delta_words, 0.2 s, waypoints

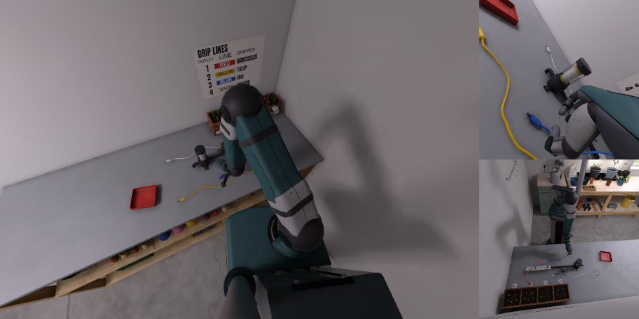R -86 810 421, 10 99 11, -71 -1 71, 13, tips 17 27 106, 17 67 108, 6 43 74. Base. Camera 1742, 0 85 52, 100 0 0

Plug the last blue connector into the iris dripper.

R left 3 near 3 ccw 1 tipright 1 open 1t500500500i500500500m500500500 B500500500
